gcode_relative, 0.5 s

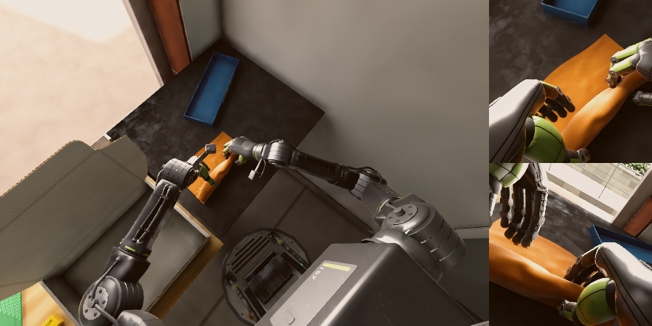R 486 -144 31, 16 27 -95, 96 17 21, 19, tips 15 29 124, 21 63 125, 4 65 126, -12 64 122, -27 61 109. L 477 -39 63, -45 -26 -85, -89 15 43, 54, tips 15 -12 125, 21 -81 126, 4 -81 126, -13 -82 121, -28 -84 110. Base. Camera 257 48 835, 22 -26 -94, -66 -75 5

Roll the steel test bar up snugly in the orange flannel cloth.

T1 G91 G1 X11.4 Y2.2 Z3.0 A-3.5 B19.5 C-0.6 S4.3
T1 M100 (thumb) -0.6 -4.7 1.3
T1 M100 (index) -0.5 1.4 0.7
T2 G91 G1 X3.7 Y21.7 Z9.5 A-0.8 B-19.0 C1.7 S57.2
T2 M100 (thumb) -0.7 1.1 0.0
T2 M100 (middle) -0.1 -1.4 0.0
